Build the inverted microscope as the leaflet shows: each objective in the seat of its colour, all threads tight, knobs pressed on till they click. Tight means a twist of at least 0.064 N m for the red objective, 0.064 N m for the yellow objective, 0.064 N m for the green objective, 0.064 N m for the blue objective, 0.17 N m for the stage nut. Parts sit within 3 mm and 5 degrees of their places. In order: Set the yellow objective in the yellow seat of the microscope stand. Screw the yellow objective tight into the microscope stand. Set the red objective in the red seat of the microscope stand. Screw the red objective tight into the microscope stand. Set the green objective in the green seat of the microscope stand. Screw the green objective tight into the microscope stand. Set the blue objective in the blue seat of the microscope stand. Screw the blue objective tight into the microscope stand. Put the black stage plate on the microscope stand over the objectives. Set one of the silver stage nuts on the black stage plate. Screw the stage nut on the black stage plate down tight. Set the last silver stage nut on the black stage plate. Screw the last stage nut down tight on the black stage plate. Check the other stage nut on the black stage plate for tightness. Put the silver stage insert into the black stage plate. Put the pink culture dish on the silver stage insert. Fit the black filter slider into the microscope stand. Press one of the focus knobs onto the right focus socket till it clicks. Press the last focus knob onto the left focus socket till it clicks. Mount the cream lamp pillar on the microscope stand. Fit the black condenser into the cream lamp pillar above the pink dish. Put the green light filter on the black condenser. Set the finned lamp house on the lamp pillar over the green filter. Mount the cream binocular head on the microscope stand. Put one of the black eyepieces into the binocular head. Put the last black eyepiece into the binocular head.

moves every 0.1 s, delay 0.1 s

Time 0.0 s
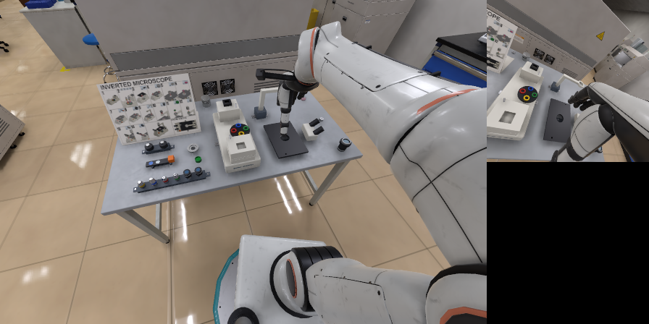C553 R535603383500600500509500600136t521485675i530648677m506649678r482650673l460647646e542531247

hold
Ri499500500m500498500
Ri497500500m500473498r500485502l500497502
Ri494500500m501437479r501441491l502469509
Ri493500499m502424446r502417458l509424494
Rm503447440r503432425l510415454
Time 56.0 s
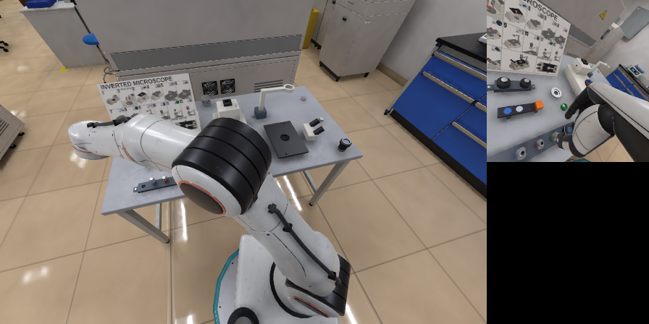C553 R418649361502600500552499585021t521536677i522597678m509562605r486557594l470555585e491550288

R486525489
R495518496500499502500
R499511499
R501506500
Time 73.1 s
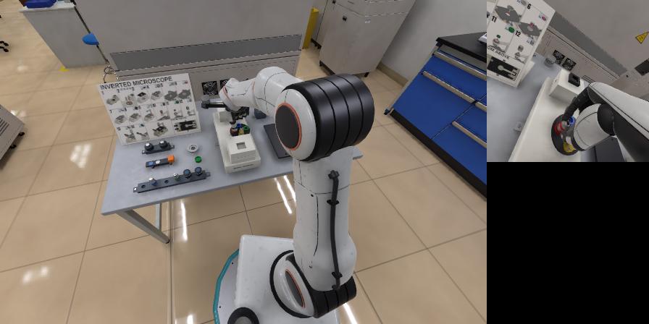C553 R488651423501600500501500600006t516547677i526585679m510564599r486559589l469558580e526541304

hold
Rt503498499i499501499
Rt501496499i499504499
Rt499497500i501503500
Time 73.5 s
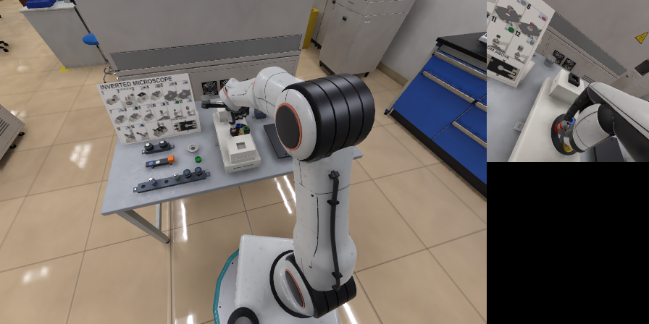C553 R488651423501600500501500600010t521544676i523587678m510564599r486559589l469558580e526541304

Rt493499500i507501500
Rt487504500i513497500
Rt485508500i514493500
Rt490509500i509492500
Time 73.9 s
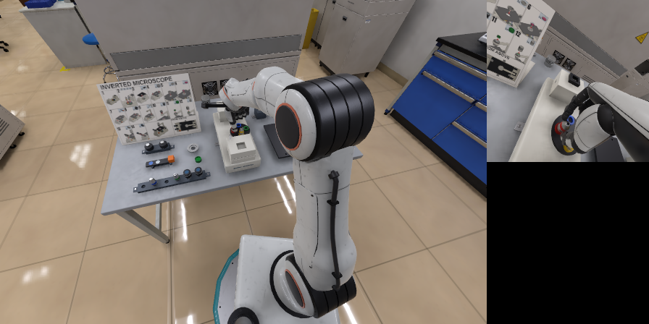C553 R488651423501600500501500600007t508546677i536586678m510564599r486559589l469558580e526541304

Rt497507500i502493500
Rt502507500i497494499
Rt505506500i496494499
Rt506503500i497496499
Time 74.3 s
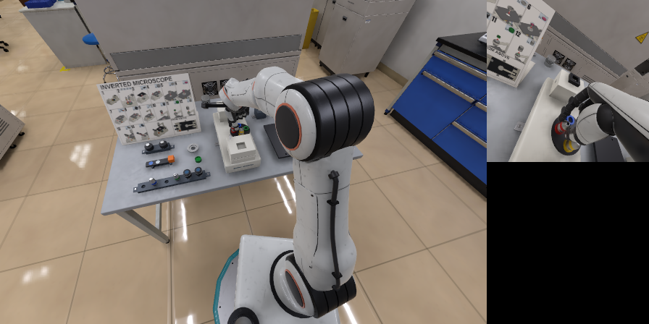C553 R488651423501600500501500600000t506554677i537579678m510564599r486559589l469558580e526541304

Ri497497499
Rt506501499i496498498
Rt507500499i495499498
Rt508501499i494498498
